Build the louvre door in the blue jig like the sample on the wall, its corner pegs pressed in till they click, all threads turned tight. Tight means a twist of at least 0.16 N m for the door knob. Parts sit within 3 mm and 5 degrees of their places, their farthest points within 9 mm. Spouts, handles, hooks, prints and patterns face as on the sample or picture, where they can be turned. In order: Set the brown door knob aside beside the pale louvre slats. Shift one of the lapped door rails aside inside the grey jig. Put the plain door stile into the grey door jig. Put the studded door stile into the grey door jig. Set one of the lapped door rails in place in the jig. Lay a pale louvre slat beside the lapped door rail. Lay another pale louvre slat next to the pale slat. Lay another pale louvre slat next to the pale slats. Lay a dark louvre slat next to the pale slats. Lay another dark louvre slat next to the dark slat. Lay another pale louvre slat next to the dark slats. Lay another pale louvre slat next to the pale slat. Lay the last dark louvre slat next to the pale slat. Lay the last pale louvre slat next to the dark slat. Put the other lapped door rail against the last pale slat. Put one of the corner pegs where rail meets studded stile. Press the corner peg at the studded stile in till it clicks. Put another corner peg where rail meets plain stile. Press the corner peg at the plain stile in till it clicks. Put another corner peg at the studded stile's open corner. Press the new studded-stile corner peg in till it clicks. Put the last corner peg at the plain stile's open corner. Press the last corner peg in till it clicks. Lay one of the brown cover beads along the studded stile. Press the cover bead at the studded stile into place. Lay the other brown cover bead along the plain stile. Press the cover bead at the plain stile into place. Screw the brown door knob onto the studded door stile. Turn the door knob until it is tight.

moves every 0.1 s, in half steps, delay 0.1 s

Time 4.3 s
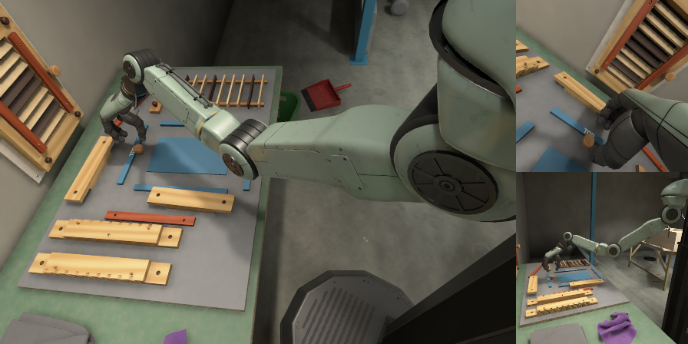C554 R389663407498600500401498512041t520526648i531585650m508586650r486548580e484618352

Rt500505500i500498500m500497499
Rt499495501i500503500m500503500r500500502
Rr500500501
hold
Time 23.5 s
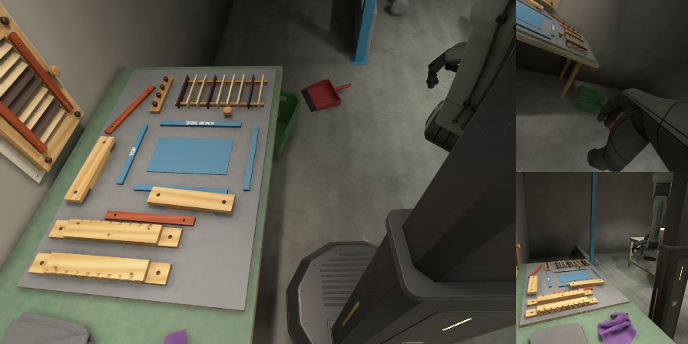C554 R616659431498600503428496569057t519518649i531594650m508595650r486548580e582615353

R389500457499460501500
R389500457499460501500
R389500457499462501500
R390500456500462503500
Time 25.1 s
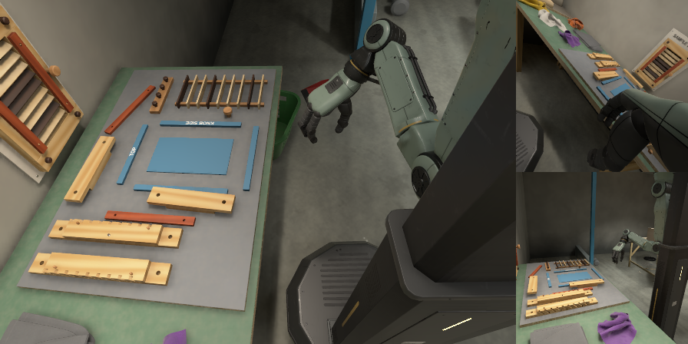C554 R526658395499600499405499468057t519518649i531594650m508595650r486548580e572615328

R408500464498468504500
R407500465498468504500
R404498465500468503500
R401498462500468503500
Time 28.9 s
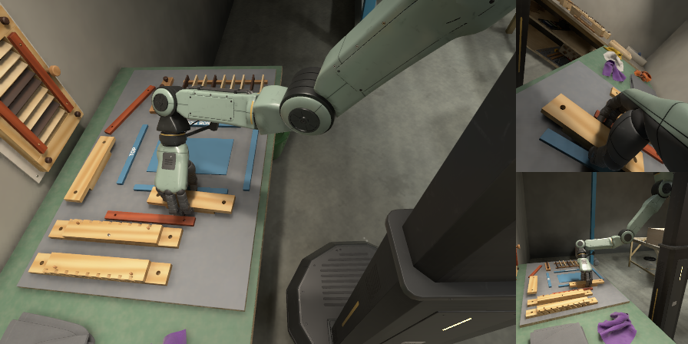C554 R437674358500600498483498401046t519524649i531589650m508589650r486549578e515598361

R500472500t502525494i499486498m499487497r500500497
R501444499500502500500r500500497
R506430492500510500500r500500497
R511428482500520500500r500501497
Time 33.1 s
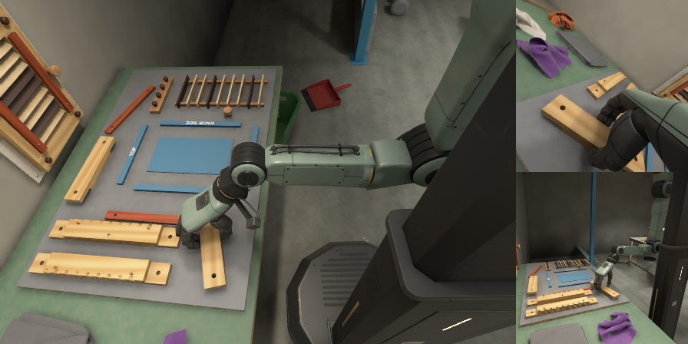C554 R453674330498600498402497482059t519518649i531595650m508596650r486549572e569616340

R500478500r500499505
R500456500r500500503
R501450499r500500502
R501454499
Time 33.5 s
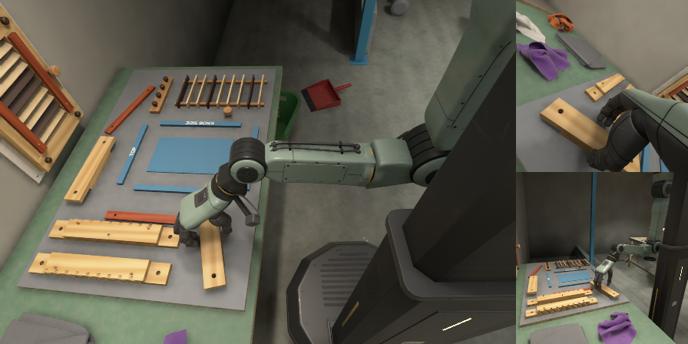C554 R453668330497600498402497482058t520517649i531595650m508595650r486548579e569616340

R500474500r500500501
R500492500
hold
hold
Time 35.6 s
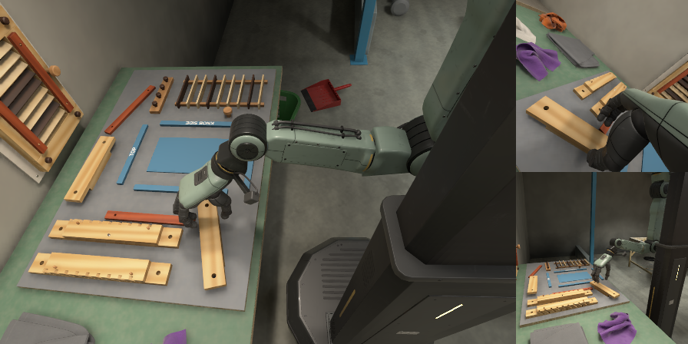C554 R454663338498600498401497485058t520517649i531595650m508595650r486548580e570616345

R500500503500502500500 B500500505
R501500504 B500500506
R501500507 B500500507
R501500510500502500500 B500500507
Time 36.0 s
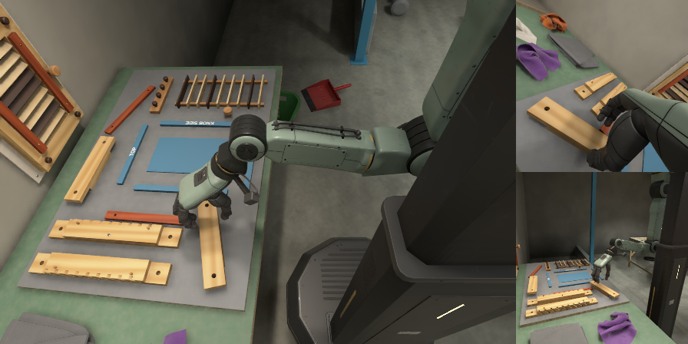C554 R454663338498600498401497485058t520517649i531595650m508595650r486548580e570616345

R501500510 B500500508
R501500510500504500500 B500500509
R502500511 B500500511
R502500514500504500500 B500500512
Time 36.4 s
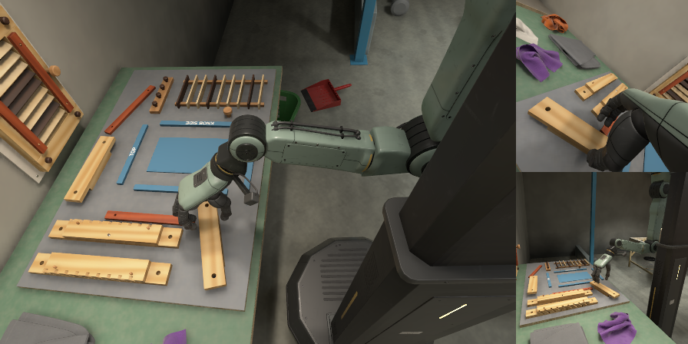C554 R454663337498600497401497484058t520517649i531595650m508595650r486548580e570616345

R502500517500504500500 B500500512
R502498520500504500500 B500500513
R502500520500504500500 B500500514
R502500520500506500500 B500500515
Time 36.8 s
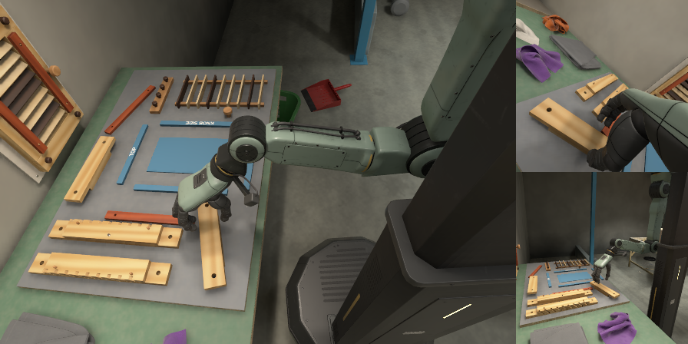C554 R454663336498600497401497483058t520517649i531595650m508595650r486548580e569616345

R503500521500506500500 B500500516
R503500524500506500500 B499500516
R503500524501506499500 B499500517
R501500526503506500500 B500500518
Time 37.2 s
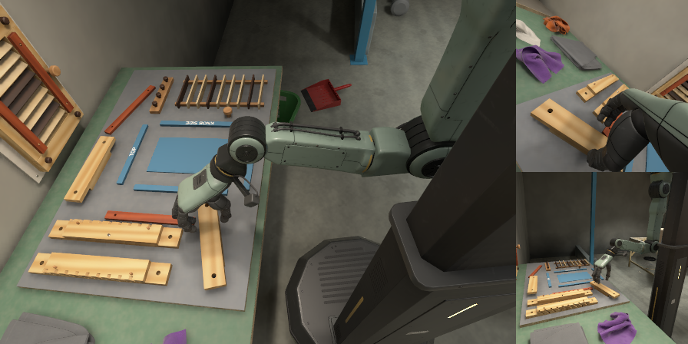C554 R454663335498600497402497483058t520517649i531595650m508595650r486548580e569616345

R503500527501506501500 B500500519
R503500530500508500500 B500500520
R503500530500508500500 B500500520
R503500530500508500500 B500500521
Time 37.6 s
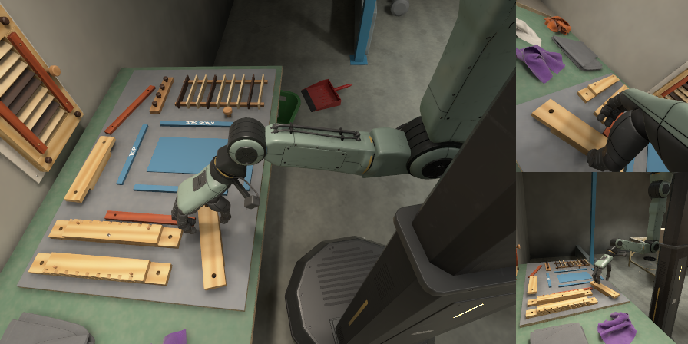C554 R453663335498600497402497482058t520517649i531595650m508595650r486548580e569616345

R505500533500508500500 B500500521
R504498534500508500500 B500500522
R504500534501508499500 B500500522
R504500534501508499500 B500500523
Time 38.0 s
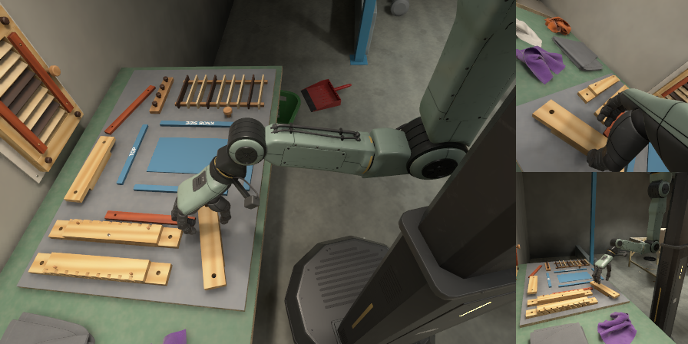C554 R453663334498600497402497482058t520517649i531595650m508595650r486548580e569616345

R502500536500510500500 B499500523
R504500537501510501500 B499500524
R504500537501510501500 B500500524
R504500537500508500500 B500500524
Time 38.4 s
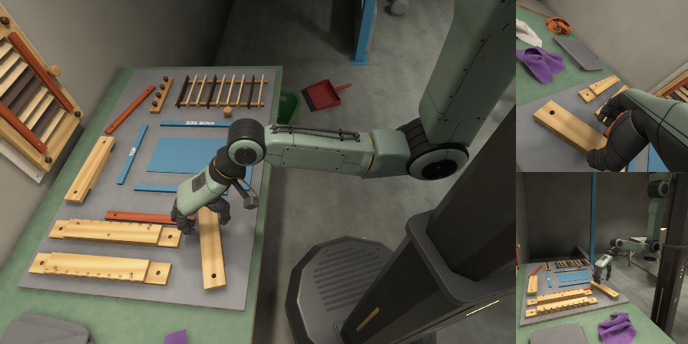C554 R454663334497600497402497482058t520517649i531595650m508595650r486548580e569616344

R504500540501508499500 B500500524
R504500540501510499500 B500500525
R505500539500510500500 B500500525
R505500539500510500500 B500500525
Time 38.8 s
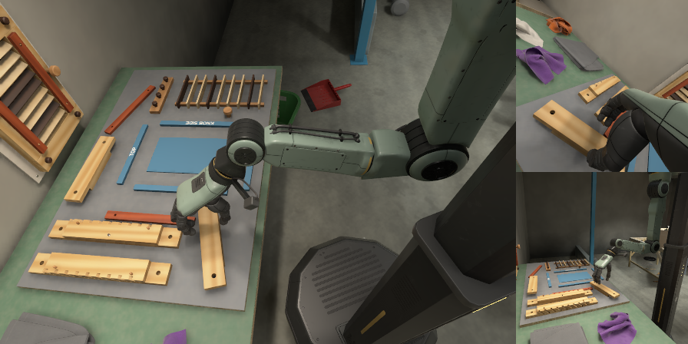C554 R453663334498600497402497481058t520517649i531595650m508595650r486548580e569616343

R504500540501510501500 B500500525
R502500541503510500500 B499500525
R504500540501510499500 B499500524
R504500540500510500500 B500500524
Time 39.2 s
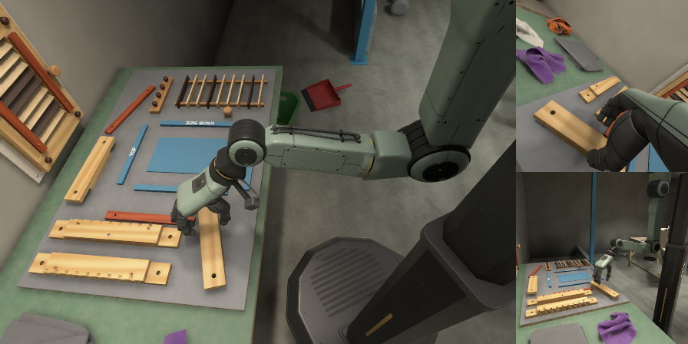C554 R453663334498600498402497481058t520517649i531595650m508595650r486548580e569616342

R504500540500510500500 B500500525
R504500540500510500500 B500500525
R505500539501510499500 B500500524
R505500539501510499500 B500500523
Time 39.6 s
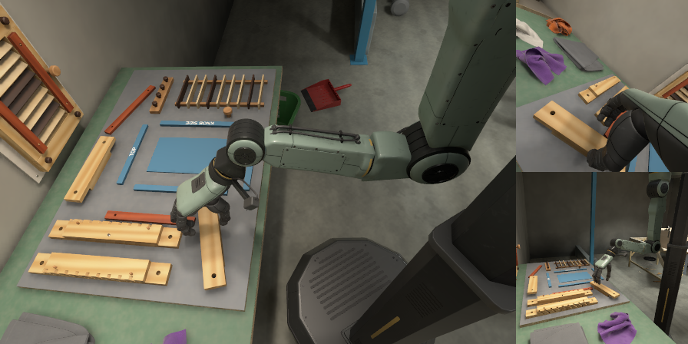C554 R453663334498600497402497481058t520517649i531595650m508595650r486548580e569616342

R504500540501510501500 B500500523
R504500540501510501500 B500500523
R504500537500510500500 B500500523
R502500536500508500500 B499500523
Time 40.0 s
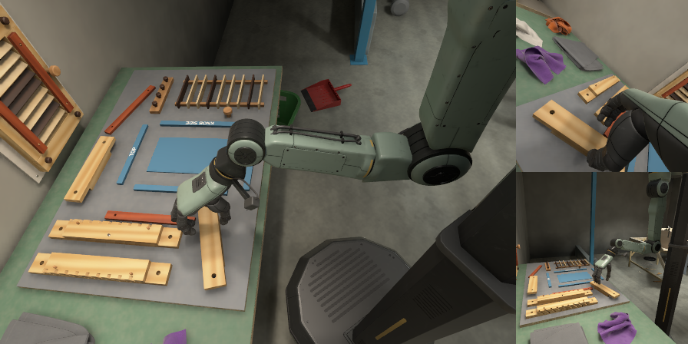C554 R453663334497600497402497482058t520517649i531595650m508595650r486548580e569615341

R502500536501508499500 B499500522
R505498536501510499500 B500500521
R505498536500510500500 B500500521
R502502536500508500500 B500500520
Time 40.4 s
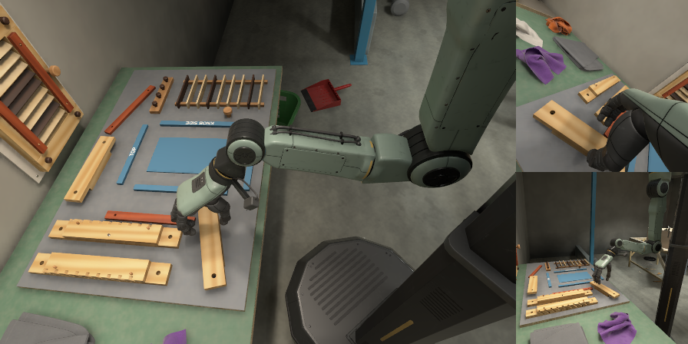C554 R454663334498600497402497482058t520517649i531595650m508595650r486548580e569615339

R502502536503508500500 B500500520
R502500533503508500500 B500500519
R504500531500508500500 B500500518
R504500529500508500500 B500500517
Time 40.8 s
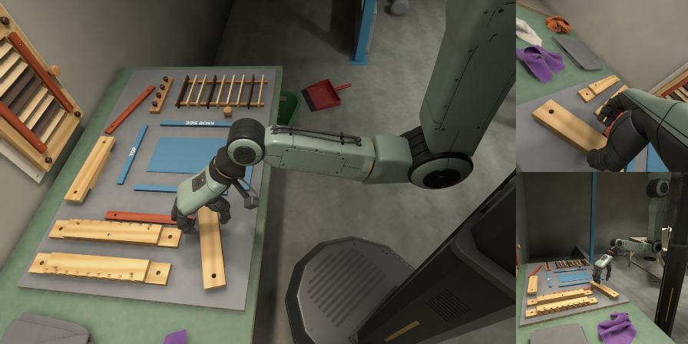C554 R453663335498600498402497482058t520517649i531595650m508595650r486548580e569615338

R503500530500508500500 B500500517
R503500530500508500500 B500500516
R503500527500506500500 B500500515
R503500524501506499500 B500500514
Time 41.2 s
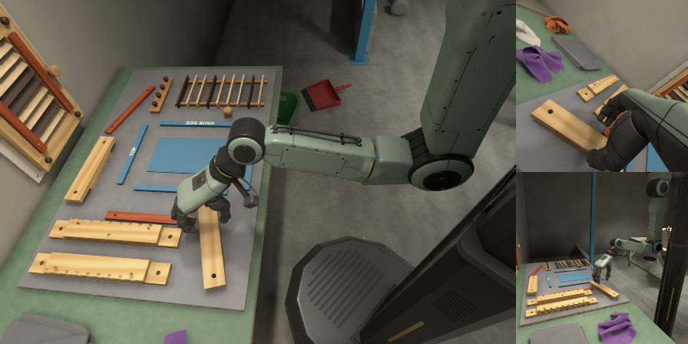C554 R453663335498600497402497483058t520517649i531595650m508595650r486548580e569615337

R503500524501506499500 B500500513
R502500523500506500500 B500500512
R503500521500506500500 B499500511
R502498520501504501500 B499500510
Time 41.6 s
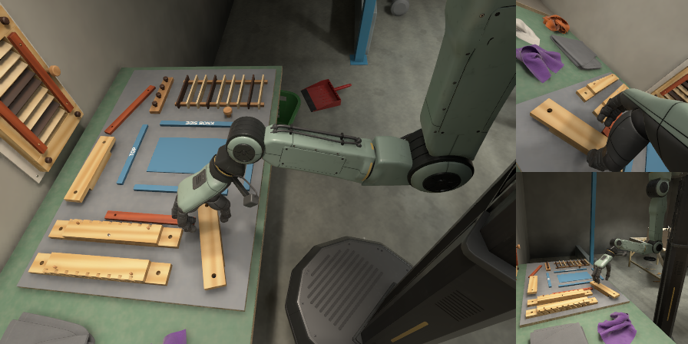C554 R454663336498600497401497483058t520517649i531595650m508595650r486548580e569615337

R502498517501504501500 B500500509
R502500514500504500500 B500500508
R501500516500504500500 B500500507
R501500516 B500500507
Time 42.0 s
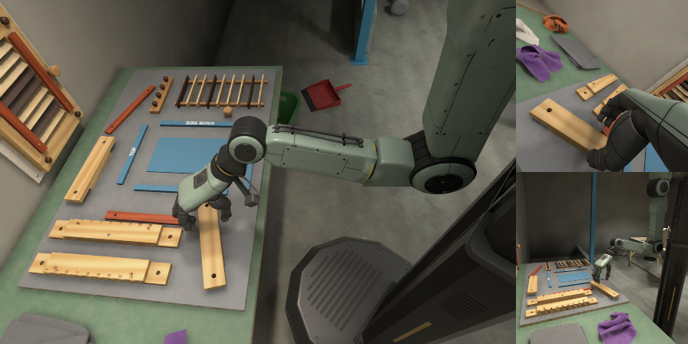C554 R454663336497600497401497484058t520517649i531595650m508595650r486548580e569615336

R502500511500502500500 B500500506
R501500510501504499500 B500500504
R501500510 B500500503
R501500507500502500500
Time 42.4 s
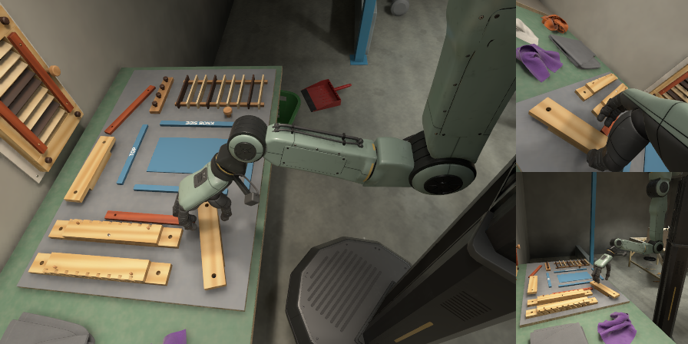C554 R454663337498600498401497485058t520517649i531595650m508595650r486548580e569615336

R500500506
R501500504
R501500504
hold
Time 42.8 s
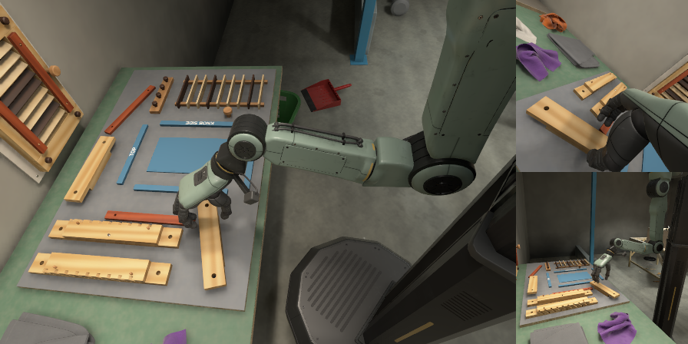C554 R454663338498600498401497485058t520517649i531595650m508595650r486548580e569615335

hold
hold
R500498500
Re499512501
Re497524500
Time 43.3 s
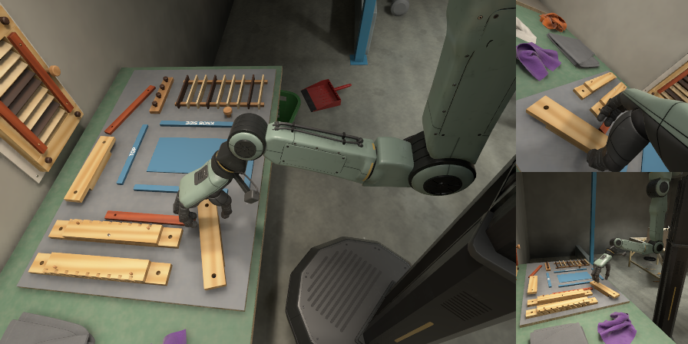C554 R454663338498600498401497485058t520517649i531595650m508595650r486548580e569616335

R500500500e496530501
Re496528501
R500500500
Re497510500
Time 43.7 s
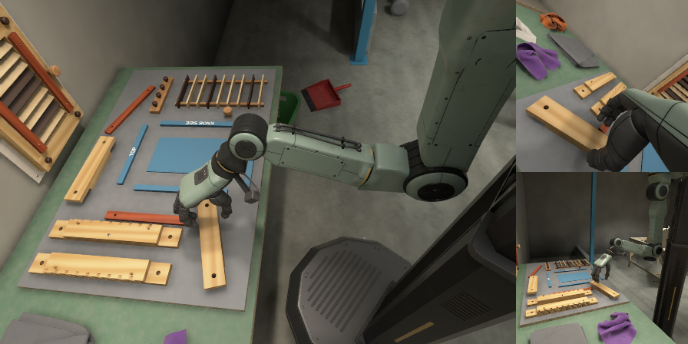C554 R454663339498600498401497485058t520517649i531595650m508595650r486548580e568621335

hold
hold
hold
hold
R482490492501490501500
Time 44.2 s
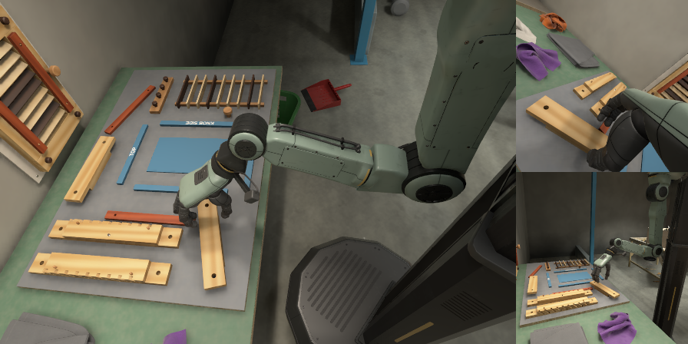C554 R454663339498600498401497485058t520517649i531595650m508595650r486548580e568622335

R461480484504480504500
R436482474505466506500
R415490466507454507500
R404494462508450509500
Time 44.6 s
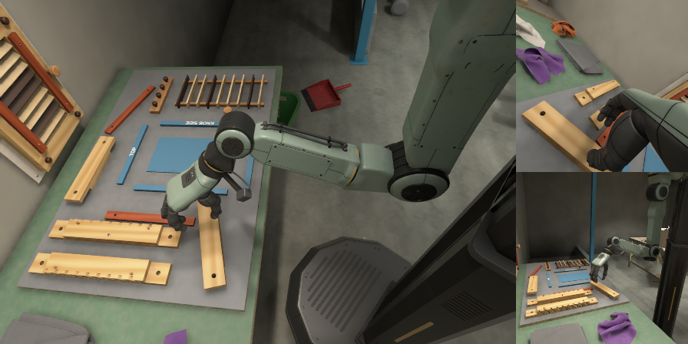C554 R443659334494600500406495466058t520517649i531595650m508595650r486548580e553623338

R403496461509448510500
R403496461509448510500
R403496461509448510500
R403498461508448512500
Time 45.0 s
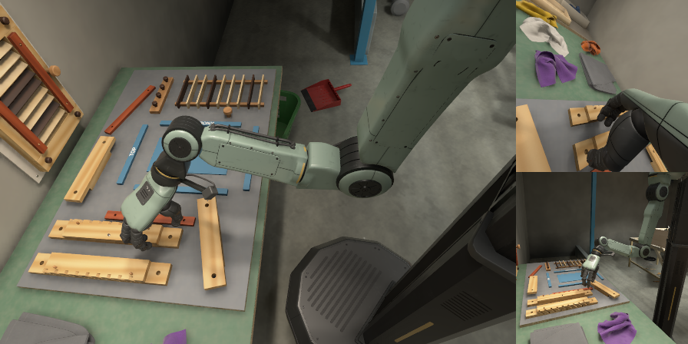C554 R422659326487599504427493432058t520517649i531595650m508595650r486548580e529619340

R401498462508448512500
R410498465507452510500
R418496469507456510500
R429500472507460507500
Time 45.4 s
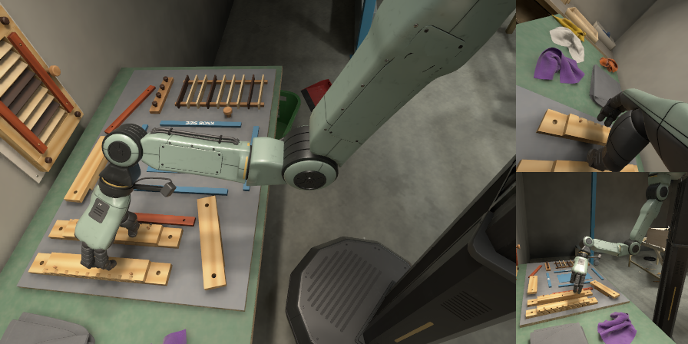C554 R401658317478597504458494409058t520517649i531595650m508595650r486548580e505610340

R439506477505468506500
R447512480504472507500
R451516482504474507500
R464524487504480504500
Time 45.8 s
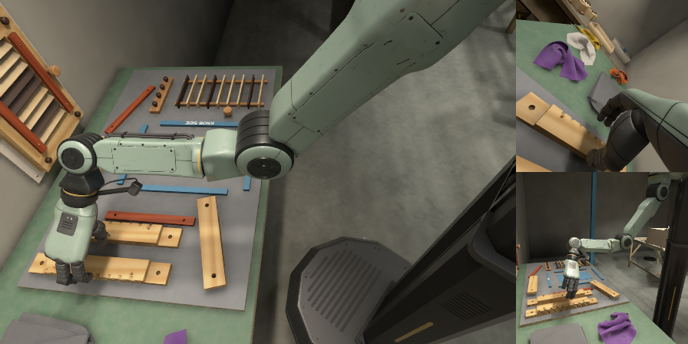C554 R387660312472596502483497402058t520517649i531595650m508595650r486548580e487598340

R478532490503488503500
R490522495501494501500
R497506500
hold
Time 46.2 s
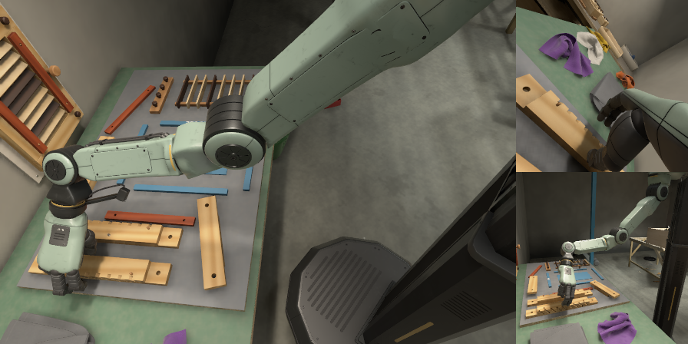C554 R383665310471596501491498400058t520517649i531595650m508595650r486548580e481592339

hold
R501516513499502501500
R502532523499504501500
R500540518
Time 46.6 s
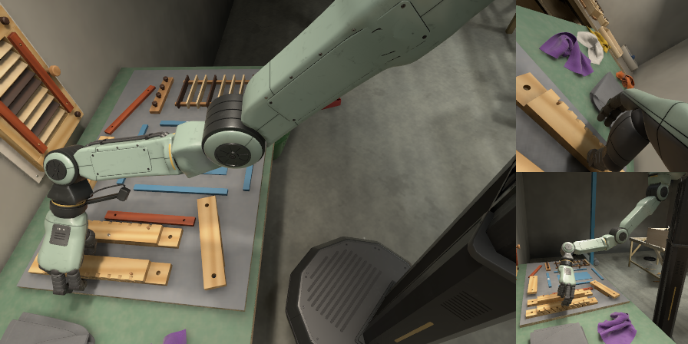C554 R383668312471596501490498401058t520517649i531595650m508595650r486548580e481592340

R500538506
R500524500
hold
hold
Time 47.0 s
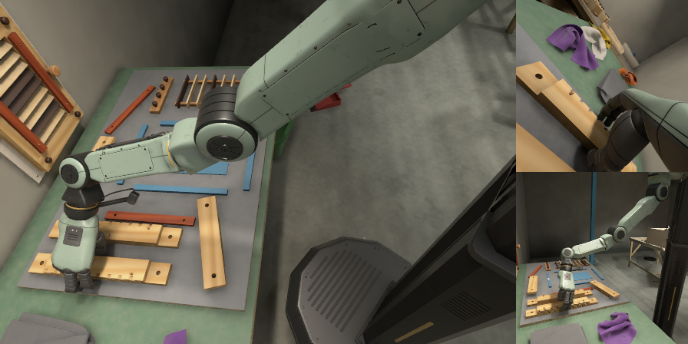C554 R383674314470596501489497401058t520517649i531595650m508595650r486548580e479589341

hold
Rt500502500i500498500m500498500
Rt500505500i500495500m500495500
Ri500495500m500495500
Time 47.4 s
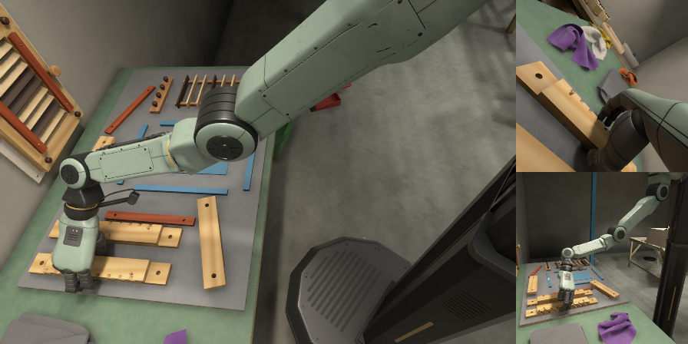C554 R383674314470595501489497401057t520518649i531594650m508594650r486548580e479589341

Rt500505500i500495500m500495500
Rt500504500i500495500m500495500
Rt500499500i500494500m500495500
Rt500504499i499497499m500498499
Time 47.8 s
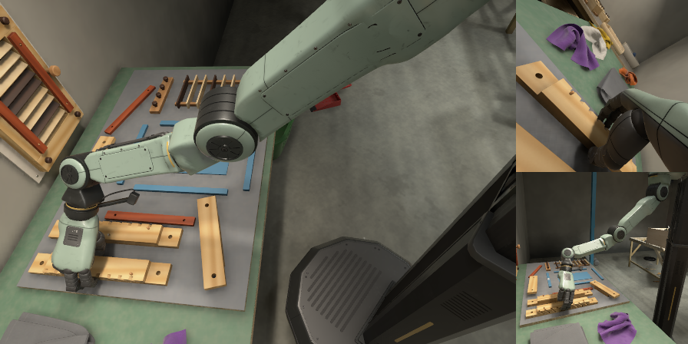C554 R383674314470595501489497401047t520522649i531588650m508589650r486548580e479589341

Rt501515498i499494499m500494498r500500497
Rt502526495i499491498m500491497r500500496
Rt502527494i499489498m500489497
R500494500t502527494i499486497m499487496r500500496
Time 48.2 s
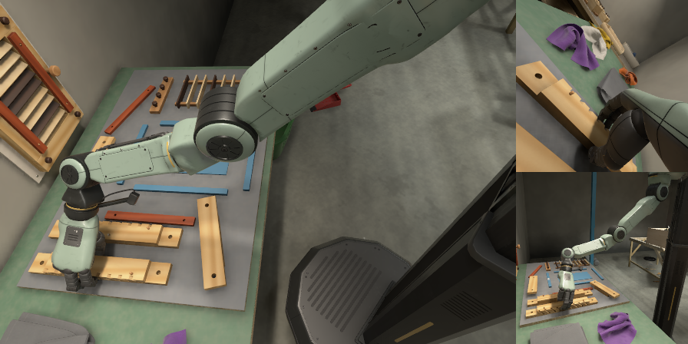C554 R383674314470595501489498401045t520524649i531587650m508587650r486548577e479589341

R500474500
R500450500500502500500r500500497
R504438504500508500500r500501497
R508436509500514500500
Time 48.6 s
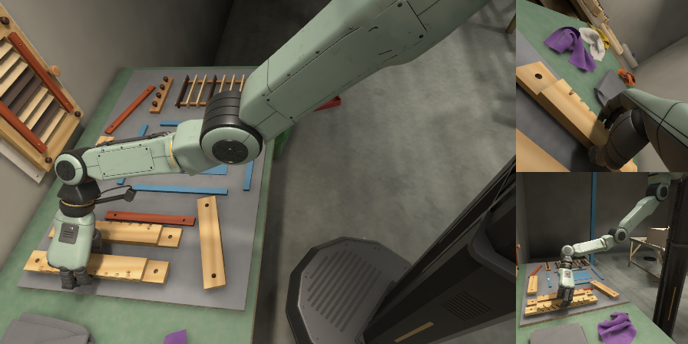C554 R383667314470595501488498401044t520524649i531587650m508587650r487548573e484594341

R511440512500516500500r500501497
R516458521500528500500
R523478528499544499500r500501497
R528490534500552500500
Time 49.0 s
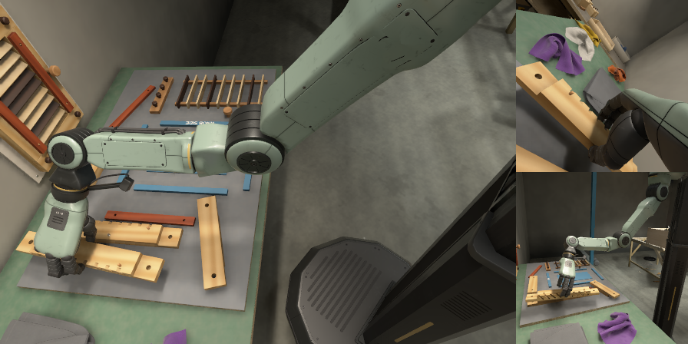C554 R386657318471596507470498405044t520524649i531587650m508587650r486550570e495603340

R528494537500556500500
R528498537500558500500r500502499
R526500538503558500500
R526500538503556500500
